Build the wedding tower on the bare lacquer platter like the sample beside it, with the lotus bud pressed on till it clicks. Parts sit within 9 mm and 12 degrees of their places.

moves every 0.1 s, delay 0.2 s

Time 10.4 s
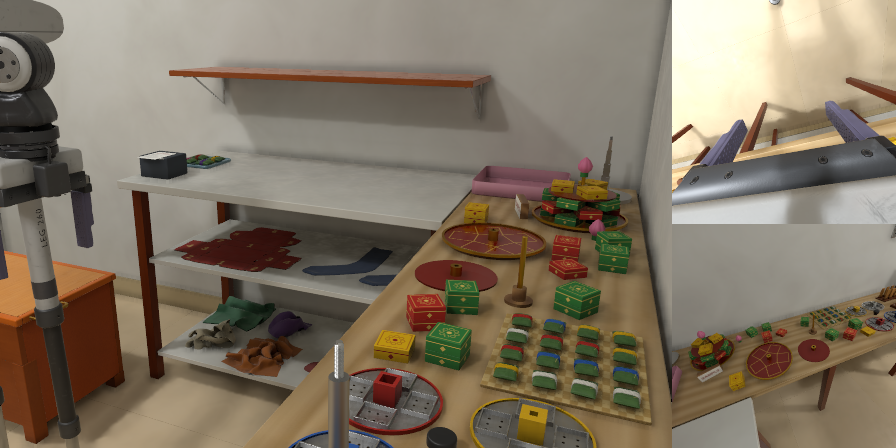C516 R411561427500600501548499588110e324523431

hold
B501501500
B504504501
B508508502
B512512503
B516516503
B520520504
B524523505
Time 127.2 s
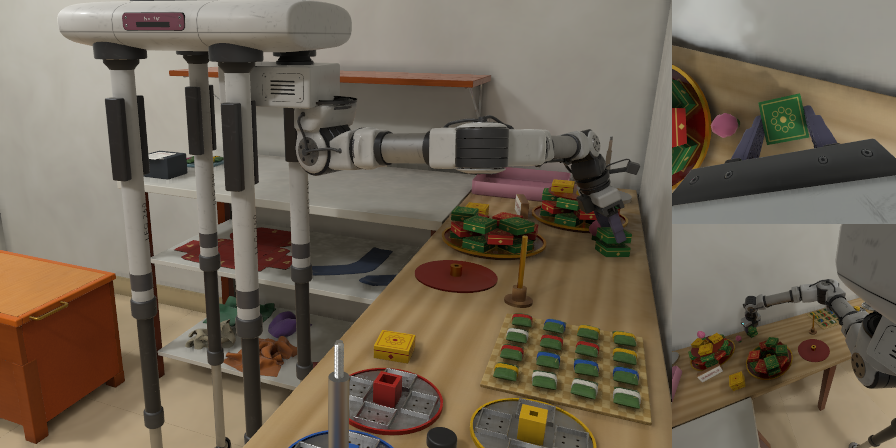C516 R663602577546589502504500400053e567541519

R456477516500496500500
R454481518500496501500
R453483519500495501500e485489488
R452485519500495500500
R452487519500495500500
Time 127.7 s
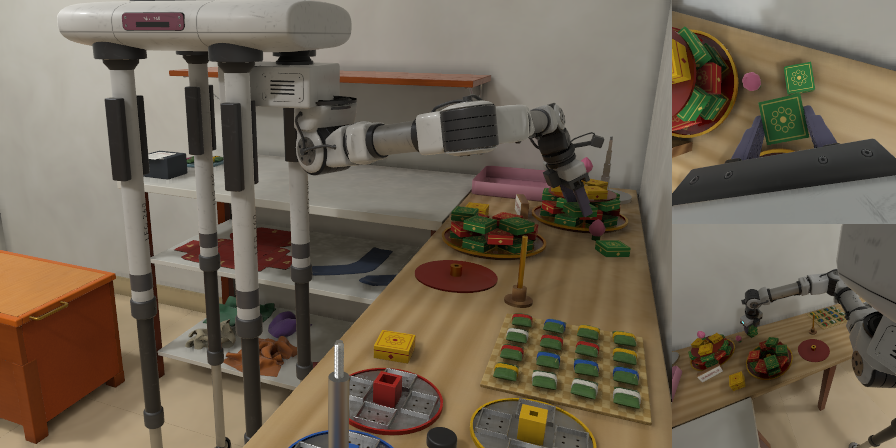C516 R643591585545589505511500401053e561533513

R455490518500496501500
R462493515501496501500
R470498511
R481505507500498500500
R490510504
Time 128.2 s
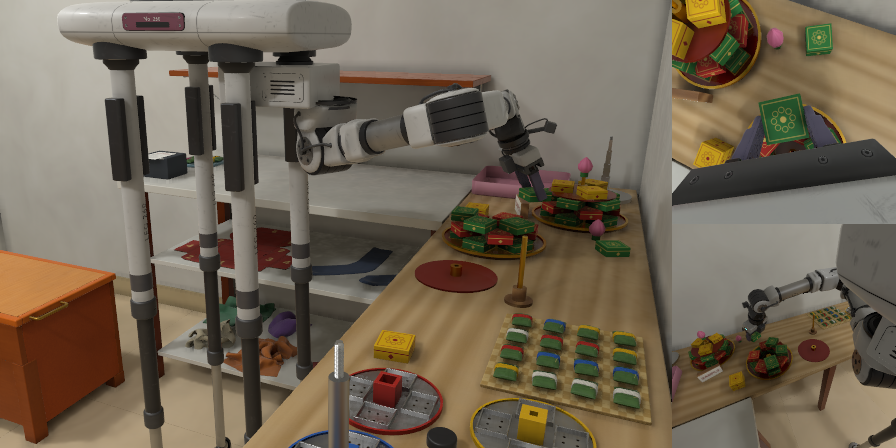C516 R620585594545589509518500402053e554528509

R496513502
R499513501
R500509500
R500505500
R500502500
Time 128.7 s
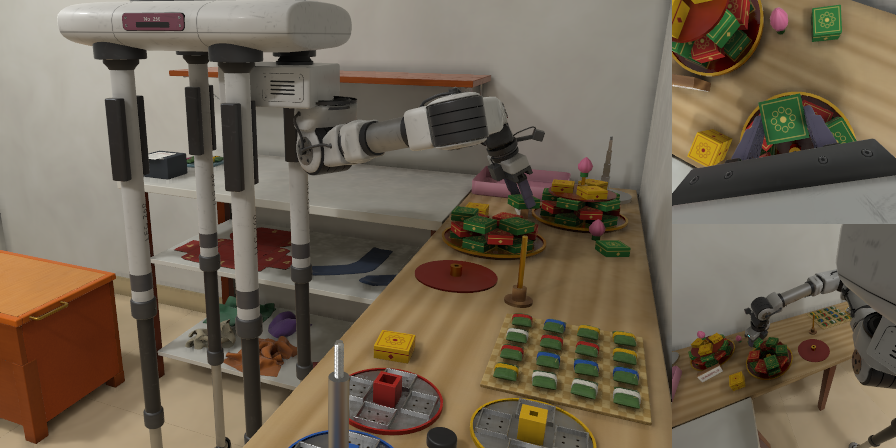C516 R616591596545589509520500402053e554530509

hold
hold
R500505500
R499511500
R499515501
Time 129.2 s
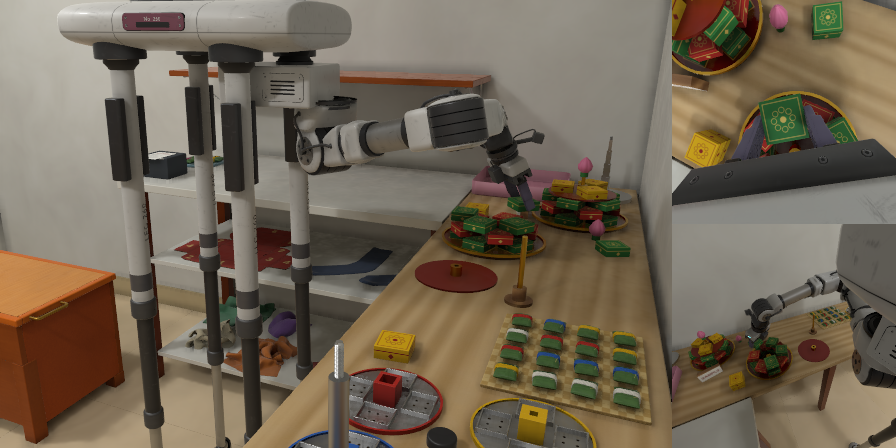C516 R616592596545589509520500402053e555531509

R500515500
R500511500
R500507500500500500514
hold
R500501500
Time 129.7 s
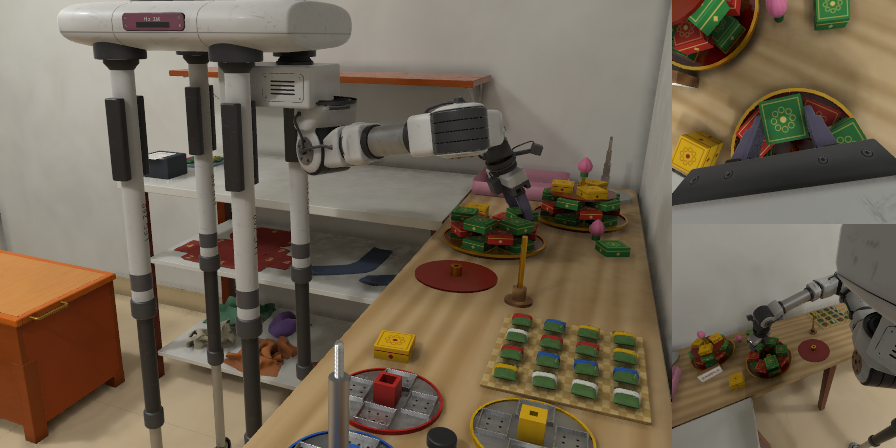C516 R616599596545589509520500402053e556534509

hold
hold
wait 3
R501488500
R505476498
R519475492500502500500
